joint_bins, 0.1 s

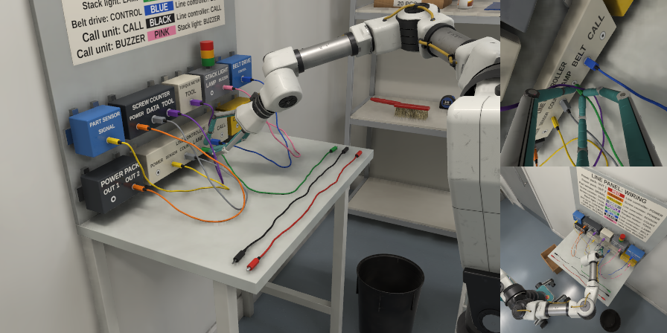R joints 113 49 -116 94 -123 40 58, 789 -216 64, 75 10 -66, -65 -9 -75, 13, tips 0 -24 199, 7 1 196, -7 1 197. Torso joints 244. Base. Camera -56 759 584, 54 -73 -41, -81 -58 -4

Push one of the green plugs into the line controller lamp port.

129 127 126 128 128 127 129 16 128 128 128 128 128 128 128 128 128 128 128 128 128
